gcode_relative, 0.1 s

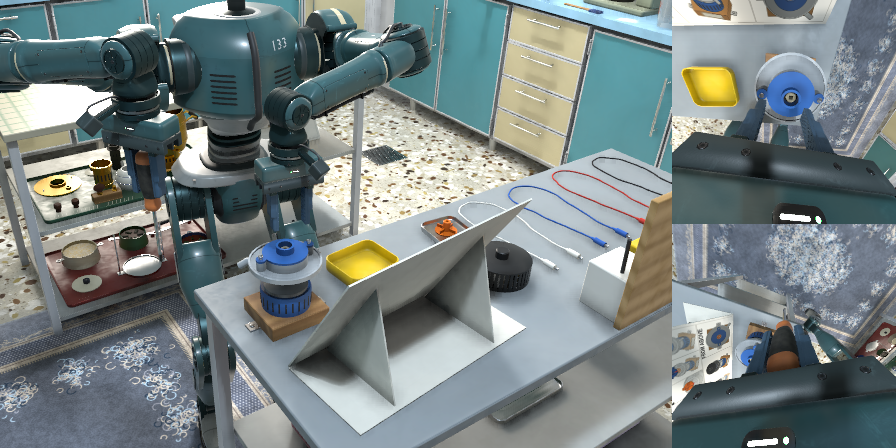R 471 -280 325, 0 1 -100, -72 -69 0, 29. L 465 -44 210, 0 0 -100, 4 -100 0, 49. Base. Camera 1437 -393 822, -78 35 -51, 40 92 2

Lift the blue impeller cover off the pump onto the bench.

T1 G91 G1 X-0.2 Y-8.0 Z-0.5 A0.0 B0.0 C0.9 S0.0
T2 G91 G1 X-0.6 Y-1.6 Z-9.0
